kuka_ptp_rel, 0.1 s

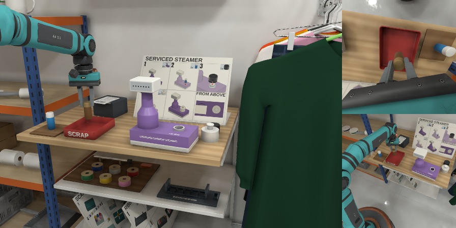R joints -26 9 93 0 78 -19, 680 301 118, 0 0 -100, -71 71 0, 28. Camera 30 -729 443, 71 64 -30, 67 -75 -1

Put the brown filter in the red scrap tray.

PTP_REL {A1 -0.04, A2 0.23, A3 0.97, A4 0.00, A5 -1.20, A6 0.05}
GRIP(0.0)
